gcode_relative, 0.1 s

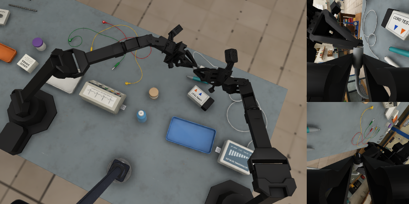R 473 -120 179, 17 84 -52, -51 53 68, 15. L 491 -98 178, 7 -93 -35, -1 35 -94, 14. Camera 45 -130 1106, 25 12 -96, 43 -90 0

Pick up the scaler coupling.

T1 G91 G1 X-0.7 Y-0.4 Z-0.6 A-0.2 B0.1 C0.1 S29.9
T2 G91 G1 X0.0 Y0.0 Z0.0 A0.0 B0.0 C0.0 S4.4
